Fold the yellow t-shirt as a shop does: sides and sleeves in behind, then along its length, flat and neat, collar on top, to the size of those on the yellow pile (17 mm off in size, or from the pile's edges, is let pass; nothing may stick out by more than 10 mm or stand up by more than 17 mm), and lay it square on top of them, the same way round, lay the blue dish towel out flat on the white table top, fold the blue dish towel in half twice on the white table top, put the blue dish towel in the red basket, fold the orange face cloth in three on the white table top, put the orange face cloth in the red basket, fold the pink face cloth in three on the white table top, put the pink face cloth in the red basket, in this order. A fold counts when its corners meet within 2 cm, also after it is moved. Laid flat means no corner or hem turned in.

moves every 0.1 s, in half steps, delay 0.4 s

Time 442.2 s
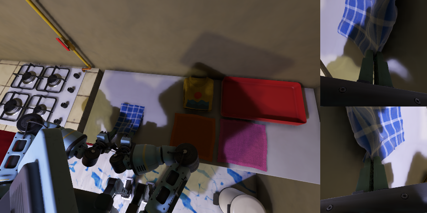C569 R439714287504568573518428567003e512665253 L411714291519569570497572430004e335655288

R497514477 L495514476
R499506488 L497506488
hold
R500500500
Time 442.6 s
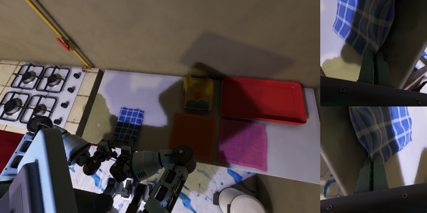C569 R437721279504566575518426565003e509672252 L410721283519567572497573432004e339662287

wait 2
R500498500500500500521 L500498500500500500520
R499496497 L501496498
R499494497 L501494498
R499494497e495494506 L499494497
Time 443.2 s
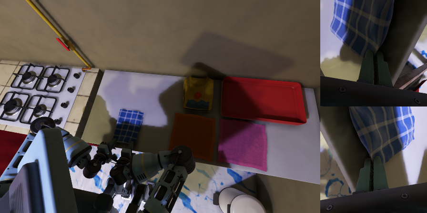C569 R437722276504566575518426565003e509675251 L409722280519567572497574432004e341665286

hold
hold
hold
hold
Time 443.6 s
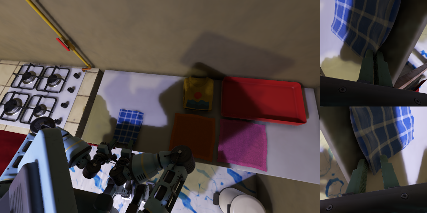C569 R437721276504566575518426565024e509674251 L409721280519567572497574432004e341664287

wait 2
B496499500
B484496500
B469491500
L501496492 B456487500
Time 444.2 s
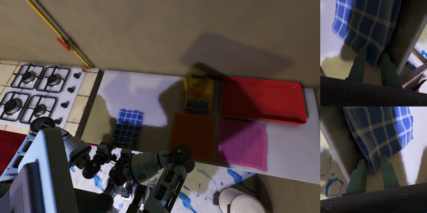C569 R437721276505566575518426565024e508674252 L409721280519567572497574433024e341664287

B450485500
B451485499
B459488499
B472492500
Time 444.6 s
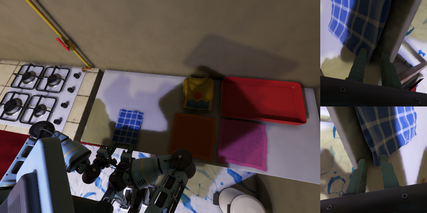C569 R438721267505567574518426565024e509674246 L410721272519567572497574432024e341664280

hold
R499502506
hold
hold
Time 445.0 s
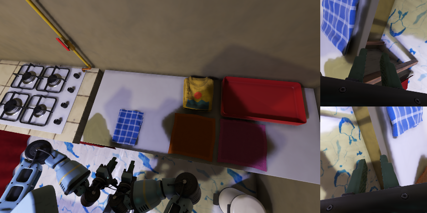C569 R441720246505566575518426564024e512674224 L413720250519567572497574433024e345664259

hold
hold
hold
hold
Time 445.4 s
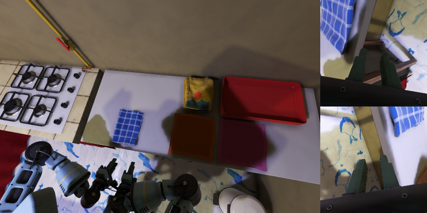C569 R441721246505567574518426565024e512674222 L413721250519567572497574432024e345664256

hold
hold
R504498500502500496540 L498488510494500504540
R508496501503500493540 L495474520487500509540
